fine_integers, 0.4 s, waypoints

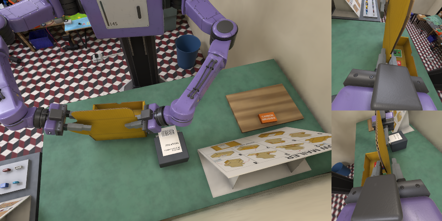R 598 -128 196, 0 91 -42, 100 0 0, 30. L 595 10 157, -6 -90 -42, -100 7 0, 9. Camera 873 140 779, -46 1 -89, 6 100 -2
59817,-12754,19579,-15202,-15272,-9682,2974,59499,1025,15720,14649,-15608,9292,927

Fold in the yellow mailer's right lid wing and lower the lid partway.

60022,-20263,22035,-15663,-14626,-9160,4789,59500,1007,15716,14655,-15610,9301,0
